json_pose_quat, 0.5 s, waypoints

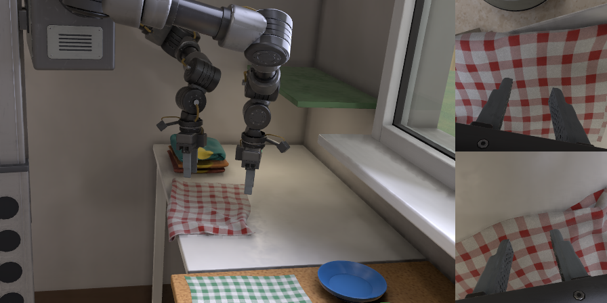R 508 -162 827, 0 0 -100, -49 -87 0, 44. L 381 -25 828, 2 -10 -99, 61 79 -7, 44. Base. Camera -91 -1375 1386, 38 87 -32, 93 -37 8
{"right": {"position": [0.508, -0.162, 0.827], "rotation": [0.001, 0.967, -0.254, -0.001], "gripper": 0.044}, "left": {"position": [0.381, -0.025, 0.828], "rotation": [0.026, 0.321, 0.946, -0.044], "gripper": 0.044}, "base": [0.000, 0.000, 0.000]}

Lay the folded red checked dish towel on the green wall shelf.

{"right": {"position": [0.513, -0.126, 0.810], "rotation": [0.002, 0.988, -0.154, -0.001]}, "left": {"position": [0.337, -0.068, 0.810], "rotation": [0.041, 0.155, 0.987, -0.006]}, "base": [0.000, 0.000, -0.001]}
